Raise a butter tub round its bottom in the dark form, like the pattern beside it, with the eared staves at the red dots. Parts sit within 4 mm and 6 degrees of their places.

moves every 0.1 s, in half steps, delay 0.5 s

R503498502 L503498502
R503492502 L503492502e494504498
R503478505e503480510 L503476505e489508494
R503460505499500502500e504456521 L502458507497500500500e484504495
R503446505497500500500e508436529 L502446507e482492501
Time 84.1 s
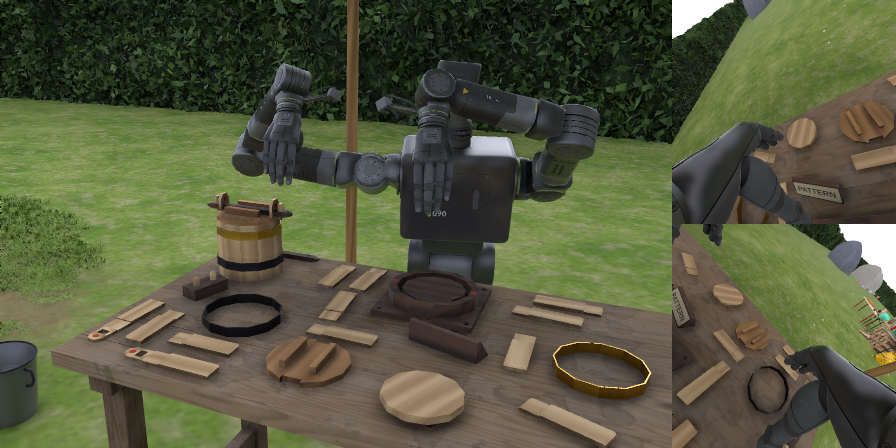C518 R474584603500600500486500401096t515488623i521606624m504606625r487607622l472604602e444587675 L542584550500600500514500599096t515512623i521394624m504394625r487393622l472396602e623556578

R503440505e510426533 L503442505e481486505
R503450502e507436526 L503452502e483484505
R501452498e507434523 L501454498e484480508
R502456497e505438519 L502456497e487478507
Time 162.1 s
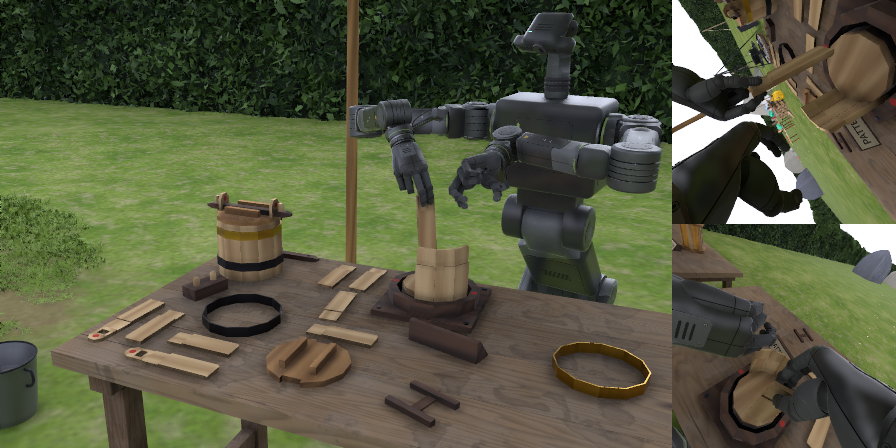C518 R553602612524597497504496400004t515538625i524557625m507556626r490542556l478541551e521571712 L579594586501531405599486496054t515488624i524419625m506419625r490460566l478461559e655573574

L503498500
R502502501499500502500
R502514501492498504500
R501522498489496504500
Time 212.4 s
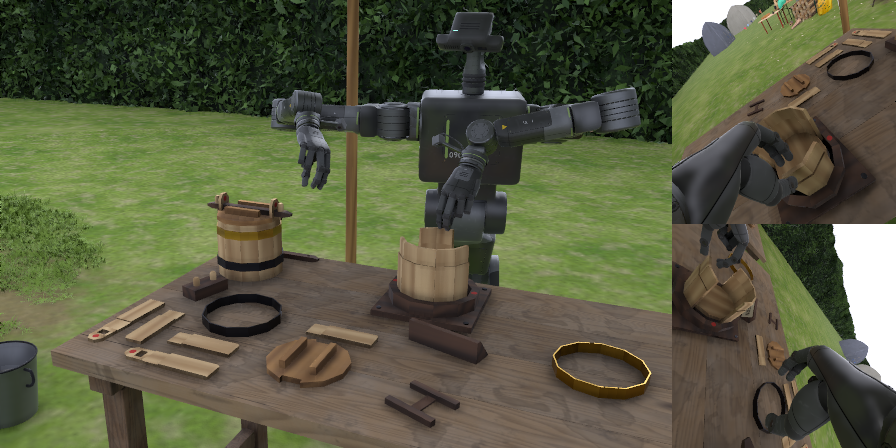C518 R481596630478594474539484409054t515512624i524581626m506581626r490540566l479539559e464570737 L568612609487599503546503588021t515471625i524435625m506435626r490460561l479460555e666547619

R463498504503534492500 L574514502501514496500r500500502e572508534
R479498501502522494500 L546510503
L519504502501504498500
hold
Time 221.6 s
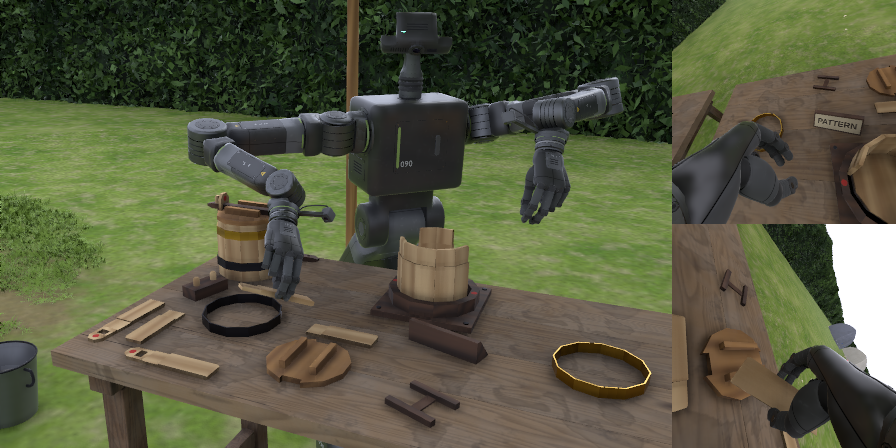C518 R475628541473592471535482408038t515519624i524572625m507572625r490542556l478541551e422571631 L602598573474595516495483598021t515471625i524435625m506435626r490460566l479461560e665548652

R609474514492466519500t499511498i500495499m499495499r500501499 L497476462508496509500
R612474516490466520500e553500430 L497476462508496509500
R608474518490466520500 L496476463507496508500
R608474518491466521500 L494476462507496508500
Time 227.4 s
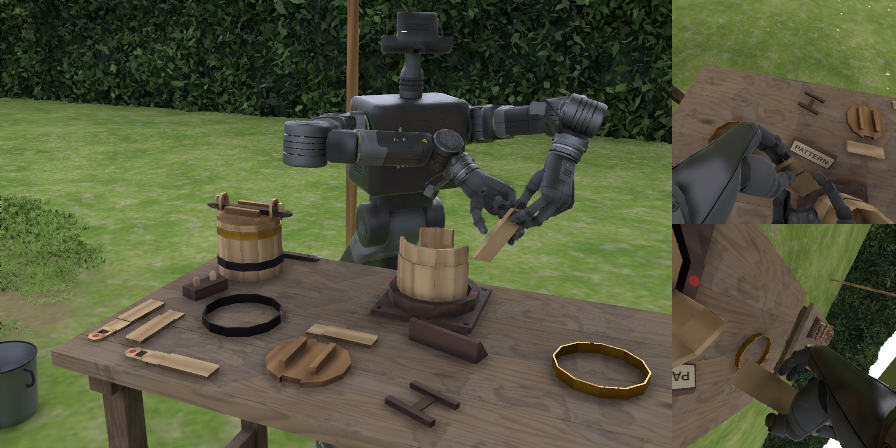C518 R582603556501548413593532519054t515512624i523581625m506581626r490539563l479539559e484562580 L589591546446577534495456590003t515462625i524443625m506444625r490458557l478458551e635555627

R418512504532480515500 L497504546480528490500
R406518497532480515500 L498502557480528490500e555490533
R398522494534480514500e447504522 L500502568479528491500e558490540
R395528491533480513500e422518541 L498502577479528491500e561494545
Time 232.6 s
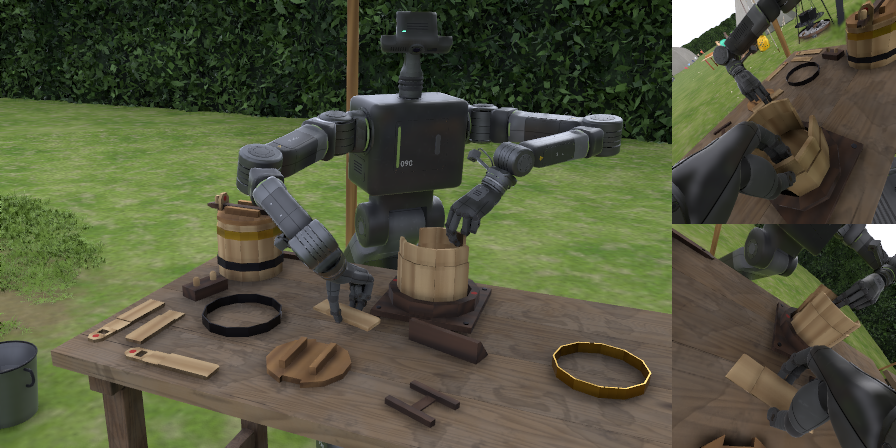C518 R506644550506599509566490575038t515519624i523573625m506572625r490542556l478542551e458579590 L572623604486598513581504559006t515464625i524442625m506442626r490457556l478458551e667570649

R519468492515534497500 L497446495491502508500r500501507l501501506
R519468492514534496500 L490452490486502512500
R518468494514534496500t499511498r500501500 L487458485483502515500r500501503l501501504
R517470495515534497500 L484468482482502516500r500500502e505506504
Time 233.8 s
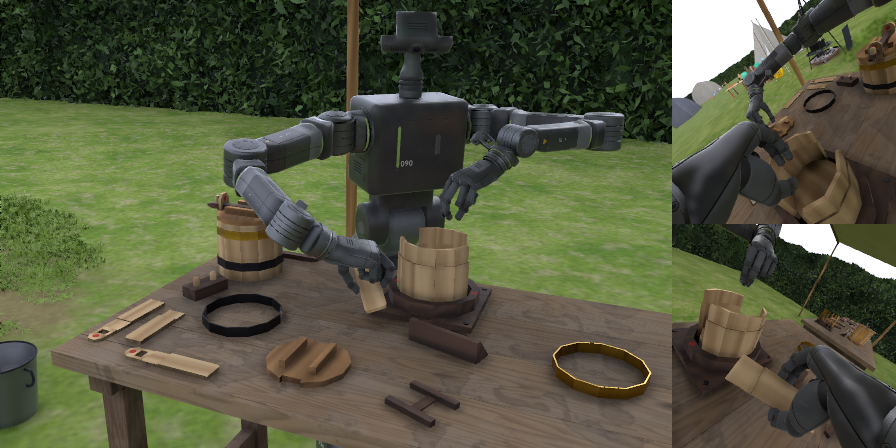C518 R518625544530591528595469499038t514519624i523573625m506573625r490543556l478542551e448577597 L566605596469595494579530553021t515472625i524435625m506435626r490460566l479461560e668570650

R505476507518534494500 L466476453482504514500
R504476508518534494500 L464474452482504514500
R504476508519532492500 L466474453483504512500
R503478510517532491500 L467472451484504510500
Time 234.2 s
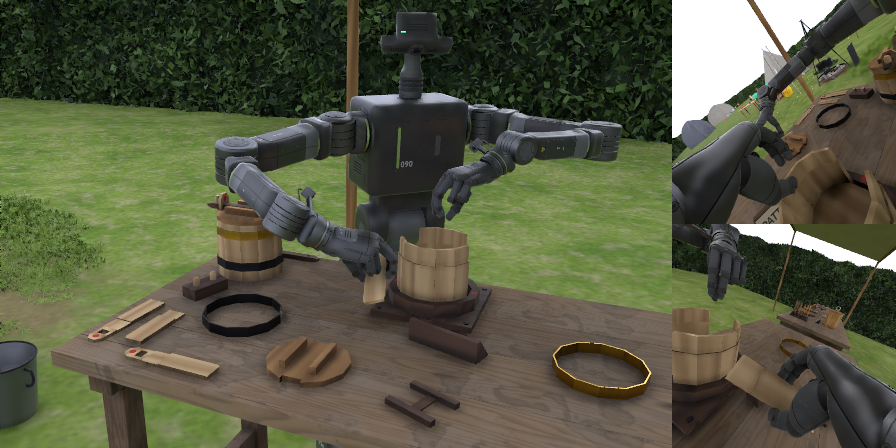C518 R520620544539587531591468475038t514519624i523573625m506573625r490543556l478542551e444576600 L560602588460590484577543546021t515471625i524435625m506435626r490460566l479461560e665574647

R503480510517532491500t502511498 L467472451483504509500
R501482511517532491500 L464478452483504509500
R503482510519532489500 L463482453483504509500
R501484508517532488500 L468490460485502506500
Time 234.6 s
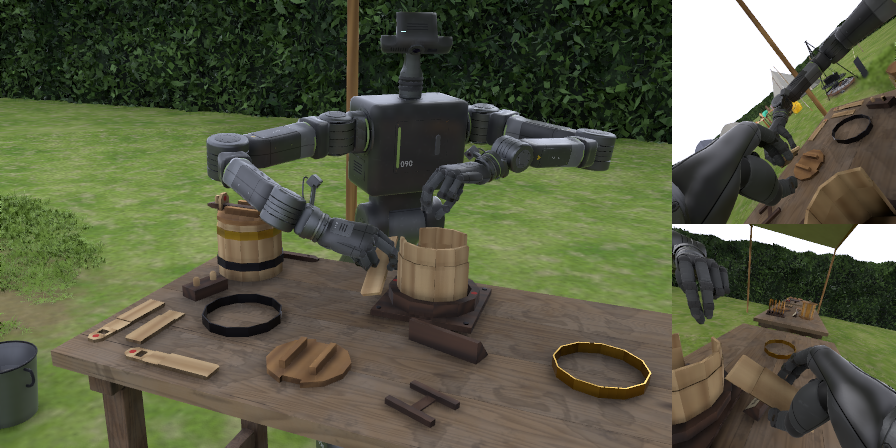C518 R521615545551580531579470447038t514519624i523573625m506573625r490543556l478542551e437574607 L551597576450582473573557536021t515471625i524435625m506435626r490460566l479461560e657580639

R502484507514530488500 L475496467488502506500
R502490507509520492500 L485498483
R502494504
hold
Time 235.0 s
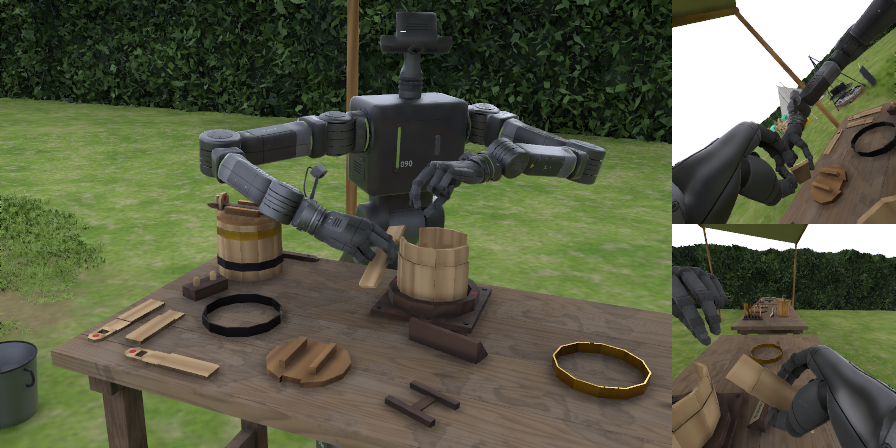C518 R522611547563572528563473427038t515519624i523573625m506573625r490543556l478542551e432573614 L543592565444575466571565527021t515471625i524435625m506435626r490460566l479461560e647587633

hold
hold
Rt500511498 L489514494497502500500
L477530484496504502500t500496500i500502500m500504500
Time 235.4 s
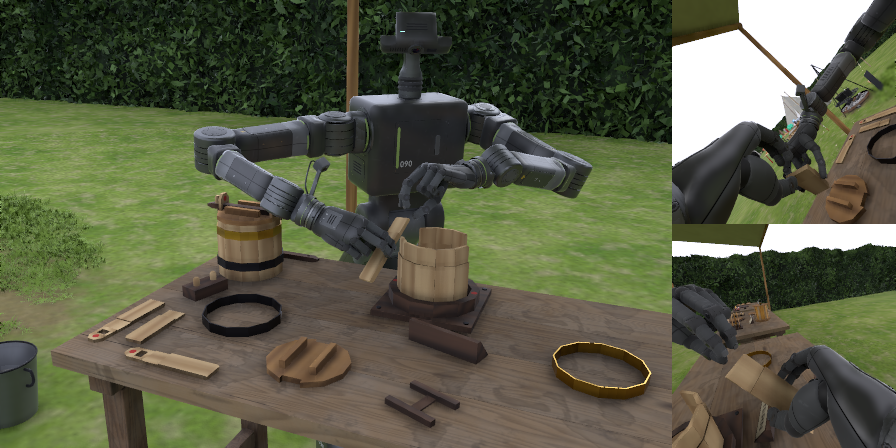C518 R522609547572565522547477415038t515519624i523573625m506572625r490543556l478542551e429573617 L538591559441571462569569521021t515471625i524435625m506435626r490460566l479461560e641591631

L474532485t500494500i500504500m500506500e465524490
L480522490t500494499i500505500e476510491
L491510495t500494499i500505500m500506499e485504496
L497504500t500495500i500505500m500506500e490504497
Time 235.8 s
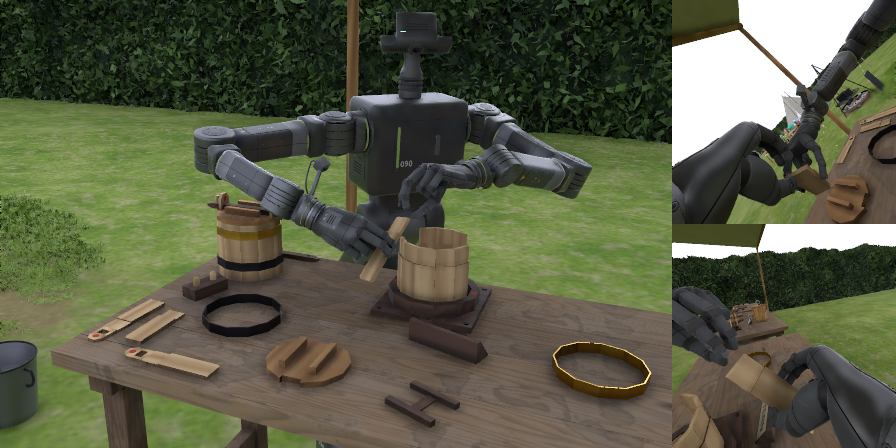C518 R523609547573565522547477415038t515519624i523573625m506572625r490543556l478542551e429573617 L538591559441571461569569521021t515471625i524435625m506435626r490460566l479461560e641591631

Li500505500m500505500e494500498
Lt500502500i500505500m500499500
Lm500499499
Lt501492498i499501499m499504498
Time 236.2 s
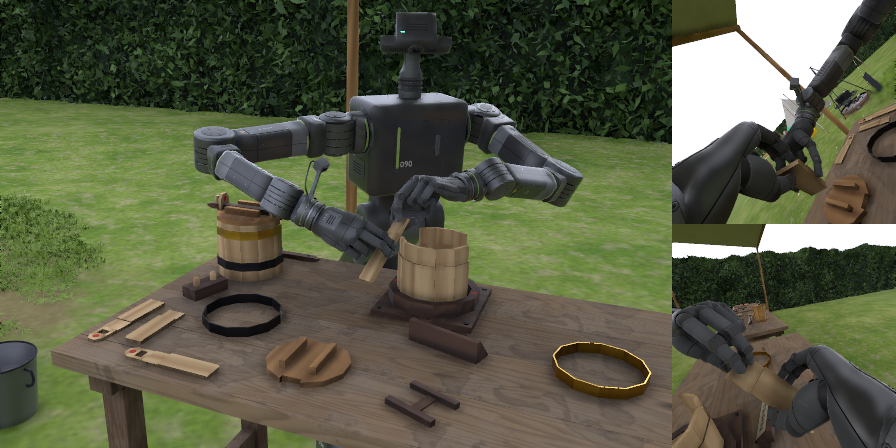C518 R522609547573565522547477415038t515519624i523573625m506573625r490543556l478542551e429573617 L534597556440570461569570519011t515466625i524439625m506440626r490460566l479461560e635596629

Lt501486497i499502499m499507498r500500497l500500498
Rt500509499i500496500m500496500 Lt501485496i499503498m500507498l501500497
Rt500503500i500499500m500499500 Li499505498m500507497r500500497
Rt500499500i500501500m500500499 Lt501488496r500500497l501500497
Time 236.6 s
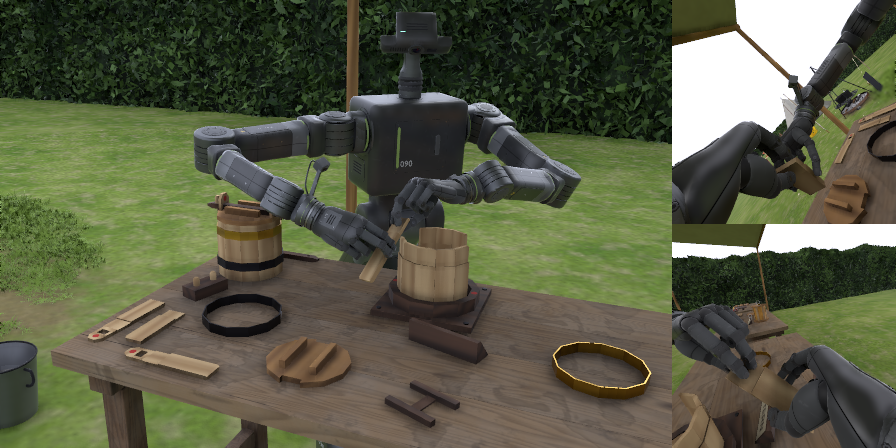C518 R523609547573565522547477415038t515519624i523573625m506573625r490543556l478542551e429573617 L533598555440570461569570519006t515465625i524444626m507443626r490460566l479461560e634596629

Rt500499500i500501500m500501500 Lr500500497
Rt500498500i500502500m500502500 Lr500500497l500500498
Rt500498500i500503500m500503500 Lr500500497l500500498
Rt500495500i500506500m500506500r500499501l500499501
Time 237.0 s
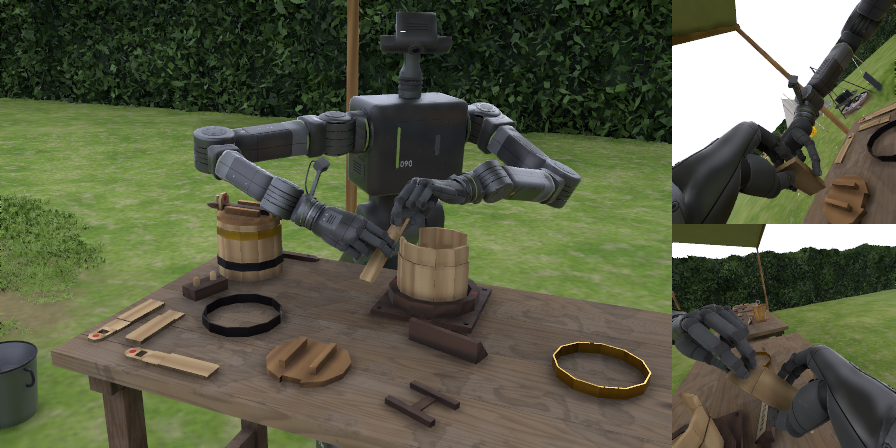C518 R523609547573565522547477415039t514519624i523573625m506573626r490543556l478542551e429573617 L533598555440570461569570519003t515462625i524443625m507444626r490460563l479461557e634596629

Rt501495500m500506500r500498504 Lr500499497l500499498
Rt501497500l501498505
Ri500502500r500499507l501499504
Lt500489496m499508496r499499499l500499499
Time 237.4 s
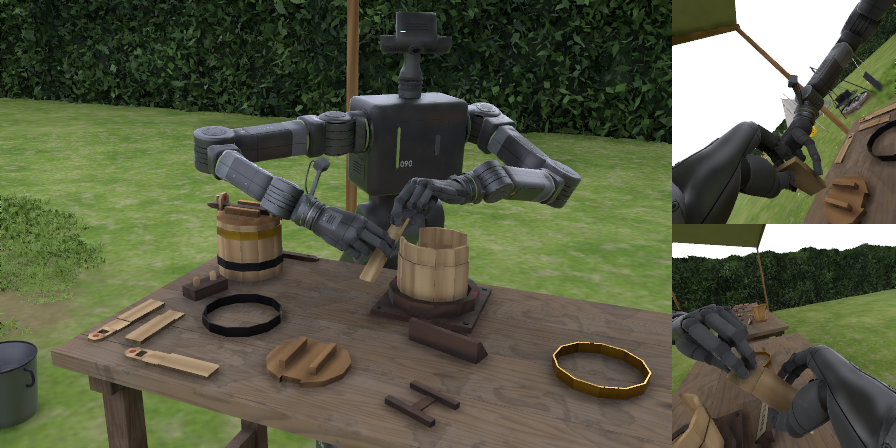C518 R523609547573565522547477415042t514517624i523575625m506574626r490543556l478542551e429573617 L533598555440570461569570519003t515462625i524443625m507444626r490460560l479461555e634596629

Rr500500504l500500502
R499494502r500500502
R484482498r500500502l500500502 L505500509499504494500r500498499l500499499
R471470495500500503500 L511504519500510490500
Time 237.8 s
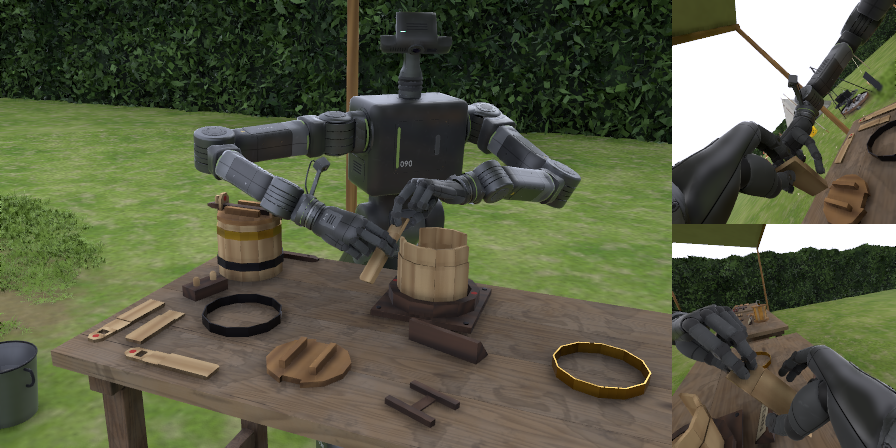C518 R523608547573565522547477415053t515512624i523580625m506581625r490541559l478540553e429573617 L533598555440570461569570519003t515462625i524443625m507444626r491459557l479460552e634596629

R479476501497498508500l500500502 L514506537500520484500
R495488509494494511500 L515508552499528479500
R504492511494494511500 L512504563499532476500
R499488507495494509500l501500501 L507498569499532476500
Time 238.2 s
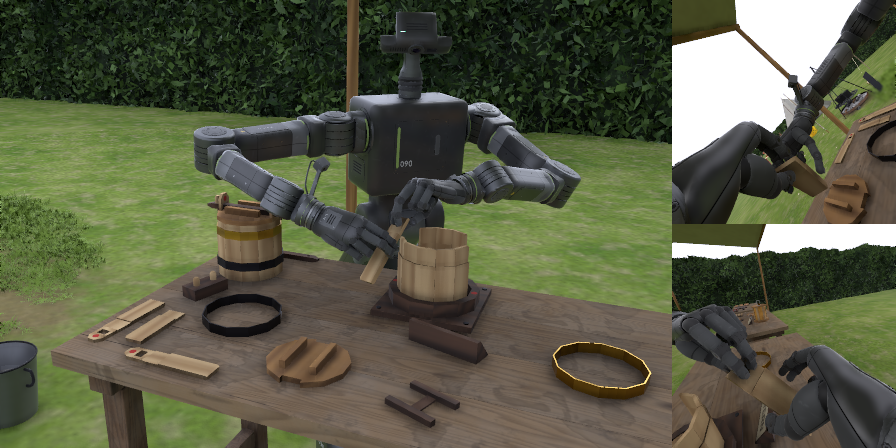C518 R522608547573565522547477415054t515512624i523581625m506581625r490541565l478540557e429573617 L533598555440570461569570519003t515463625i524443625m506444626r490458557l478459551e634596629

L502492575499532476500
L498490580500534474500e505460491
L499490578501534476500e500460490
L499492576500534477500e493464489
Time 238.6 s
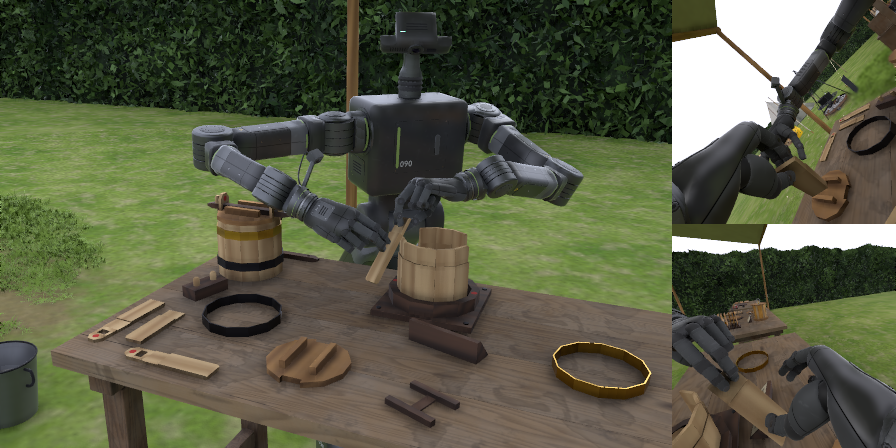C518 R518605547568569522550477417054t515512624i523581625m506581625r490541566l478540559e428572619 L536600564444577470579560507003t515463625i524444625m506445625r490457556l478458551e637594630

L499492573500534477500
L501492570502534478500
L504494566502534478500
L506498561503534480500
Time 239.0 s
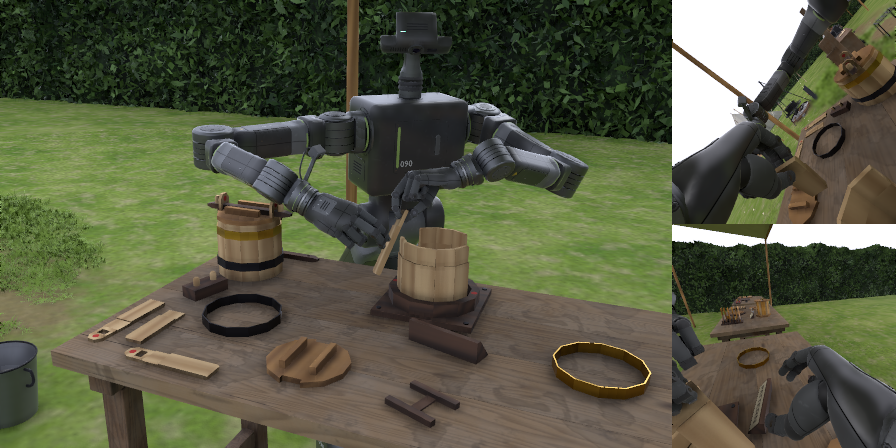C518 R518604547566572522553477418054t515512624i523581625m506581625r490541566l479540560e428572619 L536600577451585480587547490003t515463625i524444625m506445625r490457556l478458551e638589629

L508500555503534480500
L509504550504534478500
L511506544503534477500e468472485
L512510537504534478500e467472487
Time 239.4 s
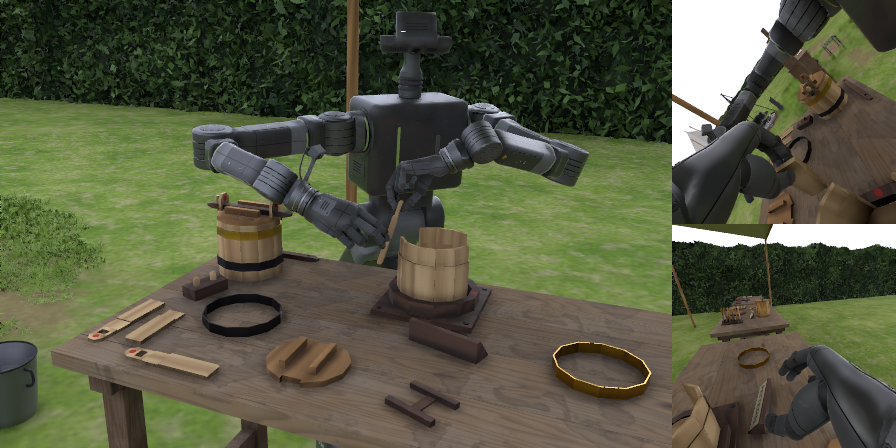C518 R518604547566572522553477418054t515512624i523581625m506581625r490541566l479540560e428571619 L536599594464593493589531466003t515463625i524444625m506445625r490457556l478458551e636581626

L514514531504534478500e464472487
L513516525504534478500e465462490
L514520521504534478500e462452490
L512520514506530479500e456460491
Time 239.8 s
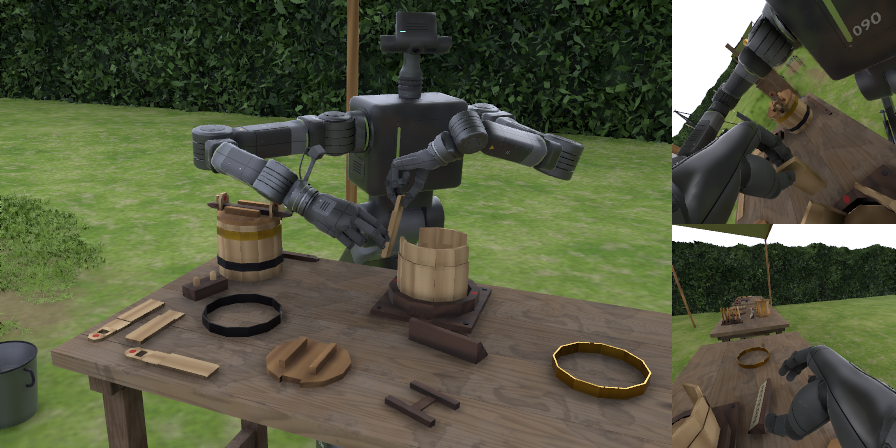C518 R518604547566572522553477418054t515512624i523581625m506581625r490541566l479540560e428571619 L538600604476597501583521448003t515463625i524444625m506445625r490457556l478458551e632578624

L508514509503520487500
hold
hold
hold
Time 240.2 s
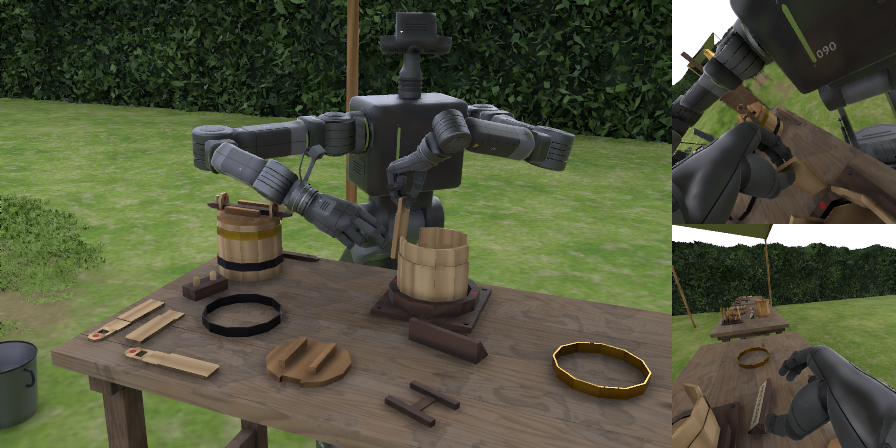C518 R518604547566572522553477418054t515512624i523581625m506581625r490541566l479540560e428572619 L541603611493599508570511429003t515463625i524444625m506445625r490457556l478458551e626572622

hold
hold
R503496502
Lt499489496
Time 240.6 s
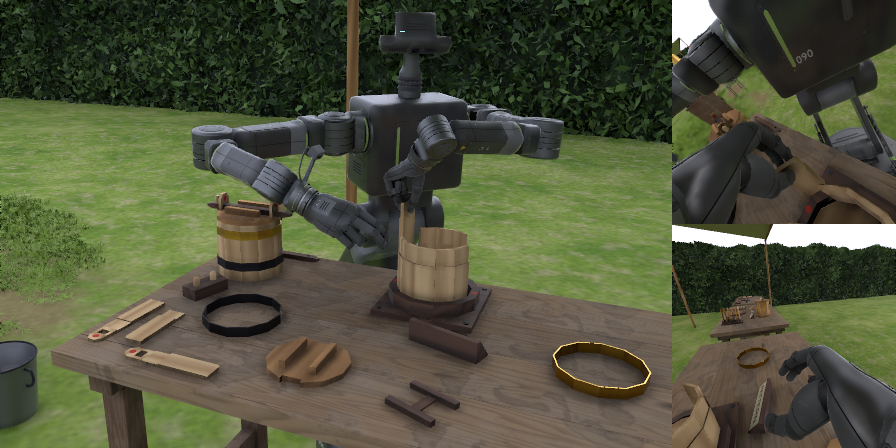C518 R518604547566572522553477418054t515512624i523581625m506581625r490541566l479540560e428572619 L543606612504599510559506420003t515463625i524444625m506445625r490457556l478458551e620567621

hold
hold
L503508500498502499500
L504518498498504496500
L505520497498502496500
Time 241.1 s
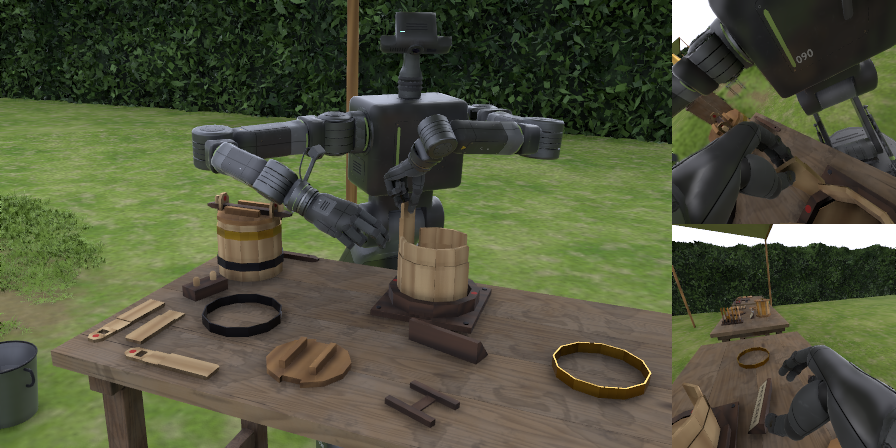C518 R518604547566572522553477418054t515512624i523581625m506581625r490541566l479540560e428572619 L543606612504599510560506420003t515463625i524444625m506445625r490457556l478458551e620567621

L507518495497502498500
L509516492
L509514492
L509512492
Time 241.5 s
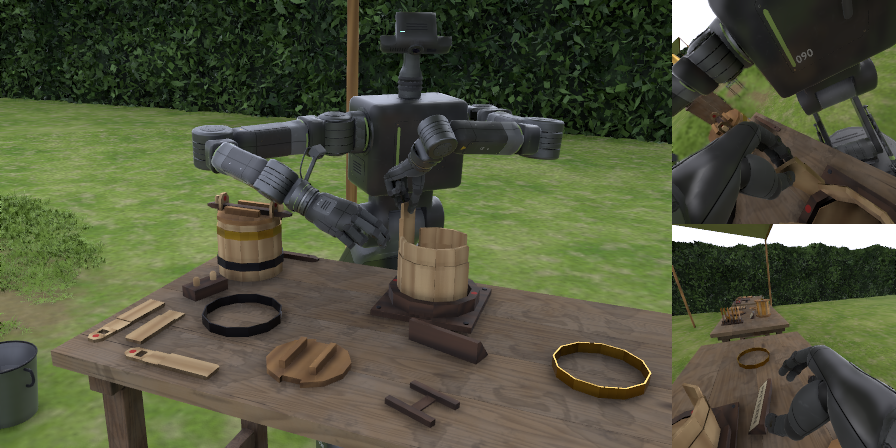C518 R518604547566572522553477418054t515512624i523581625m506581625r490541566l479540560e429572619 L543607612504599510559505419003t515463624i524444625m506445625r490457556l478458551e620567621

L509514492
L507516495
L504516498
L503514500502500501500
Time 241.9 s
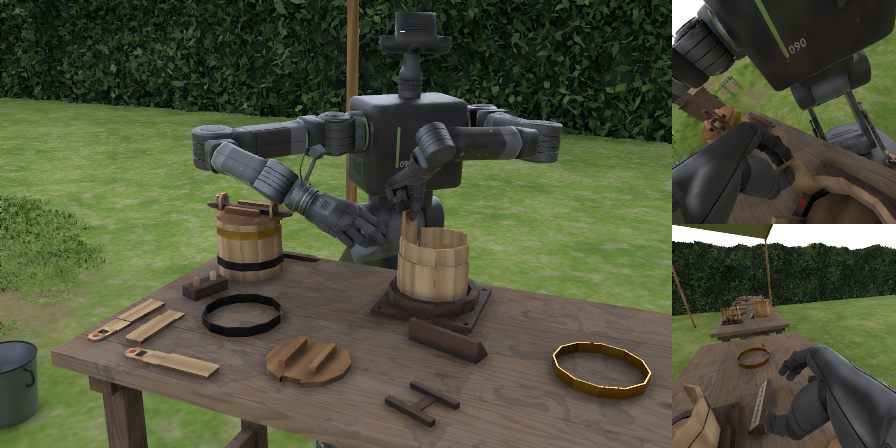C518 R518604547566572522553477418054t515512624i523581625m506581625r490541566l479540560e429572619 L544611610506599508558503419003t515463624i524444625m506445625r490457556l478458551e620569620

L504510501505500504500e500506500
L506506499506500505500
L506502499505498504500
L503502500
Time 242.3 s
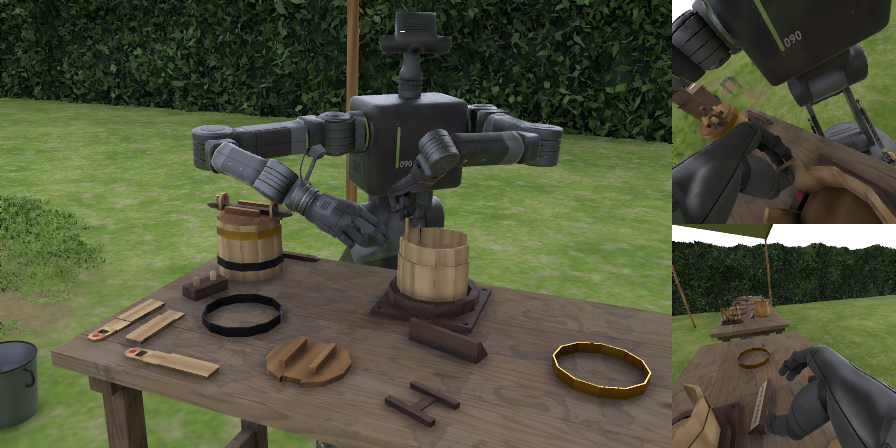C518 R518604547566572522553477418054t515512624i523581625m506581625r490541566l479540560e429572619 L545614608506599508558503419003t515463624i524444625m506445625r490457556l478458551e620571620

hold
L500498503
hold
hold
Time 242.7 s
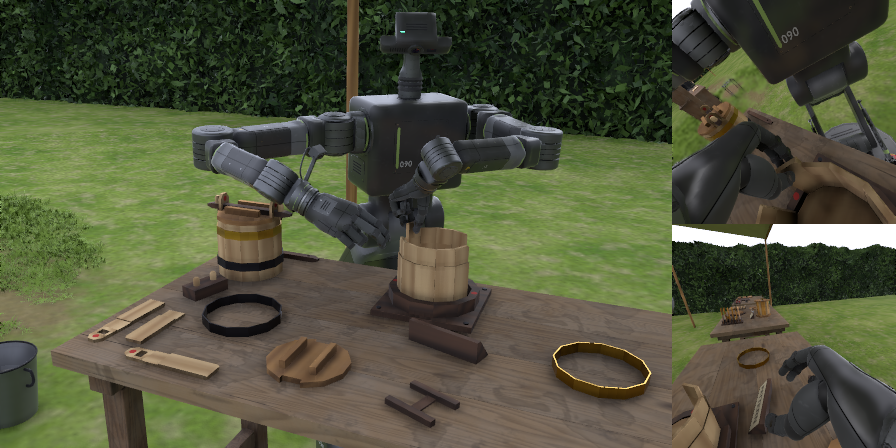C518 R518604547566572522553477418054t515512624i523581625m506581625r490541566l479540560e429572619 L546617608504599511558507419003t515463624i524444625m506445625r490457556l478458551e620572621

R488504503496498505500 L502510504499502502500
R475510503493496509500 L502522507499504502500t500492498i499503499m500506497
R466514501490494513500 L502524507t500497499i500501500m500502499
R464516500490492513500 L500514503t500501500i500499500m500499500
R461518498491490511500 L502504501497500500500t500501500i500499500m500498500
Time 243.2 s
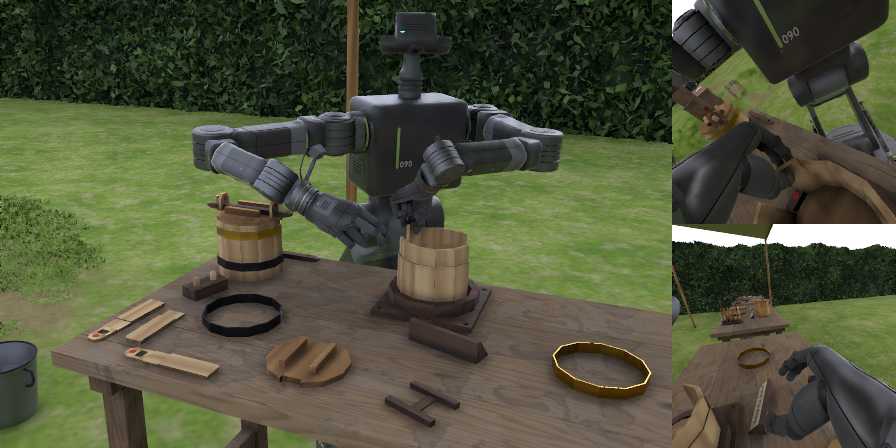C518 R518604547566572522553477418054t515512624i523581625m506581625r490541566l479540560e429572619 L546618608503599512558508419003t515463624i524444625m506445625r490457556l478458551e620573621

R462520496493490509500 Lt500502500i500498500m500498500
R464520494493490509500 Lt500502500i500497500m500498500
R466520491493490509500 L502494501t500505500i500494500m500494500r500501501l500501501
R466520488493490509500 L500472503t500506500i500494500m500493500r500501502
